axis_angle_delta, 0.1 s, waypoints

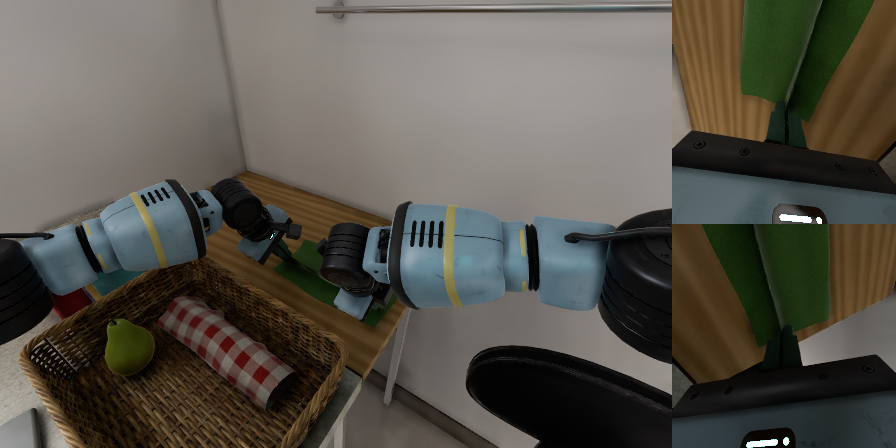R 564 10 938, 42 -19 -89, 81 -36 46, 2. L 667 223 939, 43 -20 -88, -80 37 -47, 2. Base. Head 10 35. Camera 169 15 1391, 81 14 -57, 17 -99 0

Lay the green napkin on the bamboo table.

right position: -0.3 0.0 -0.8; rotation: 0.57 0.82 0.01 0.5; gripper: 0.0
left position: -0.3 0.1 -0.7; rotation: 0.40 0.92 0.00 1.8; gripper: 0.0
head: -0.1 -0.2
